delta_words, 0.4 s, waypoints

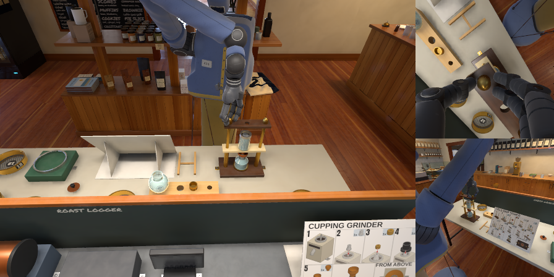R 111 621 861, 0 100 0, 60 0 80, 30, tips 0 -27 176, 15 25 178, -15 25 178. Base. Camera 1763, 1 65 76, 100 -1 0

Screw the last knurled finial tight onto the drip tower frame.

R left 1 near 1 ccw 46t500500500i500500500m500500500 B500500500
